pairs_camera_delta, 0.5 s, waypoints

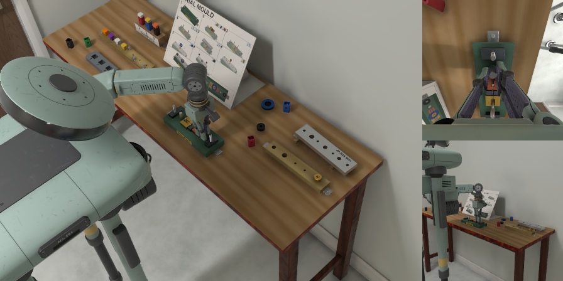R -24 -30 1840, 9 64 76, -75 55 -37, 14. Base. Camera 1437, -9 -64 -76

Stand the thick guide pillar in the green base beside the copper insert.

position x=-1 y=+0 z=+0 rotation rx=-0.2 ry=-0.5 rz=+0.4 grip=+10 | base forward=+0 left=+0 turn_left=+0.0
